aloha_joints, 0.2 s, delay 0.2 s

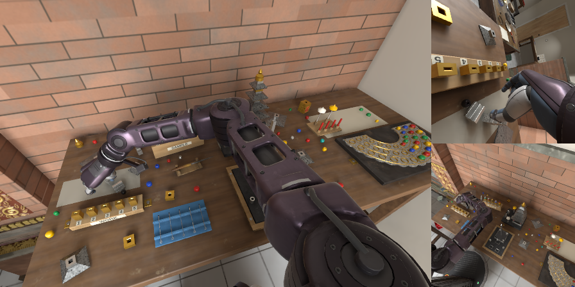R joints 82 27 -97 82 103 -37 -65, 566 21 853, 41 8 -91, -19 98 0, 29, tips 13 11 105, 13 67 105, 5 37 62, -8 34 56, -18 33 50. Torso joints 613. Base. Head -37 45. Camera 116 -51 1337, 56 -43 -71, -61 -79 0
[1.423, 0.476, -1.699, 1.423, 1.789, -0.646, -1.127, 0.35, 0.013, 0.011, 0.105, 0.013, 0.067, 0.105, 0.005, 0.037, 0.062, -0.008, 0.034, 0.056, -0.018, 0.033, 0.050, 0.613, 0.000, 0.000, 0.000, -0.653, 0.783]

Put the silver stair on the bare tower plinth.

[1.486, 0.556, -1.749, 1.539, 1.711, -0.663, -0.970, 0.36, 0.013, 0.011, 0.105, 0.013, 0.068, 0.105, 0.006, 0.037, 0.063, -0.009, 0.034, 0.056, -0.017, 0.033, 0.050, 0.613, 0.000, 0.000, 0.000, -0.652, 0.783]
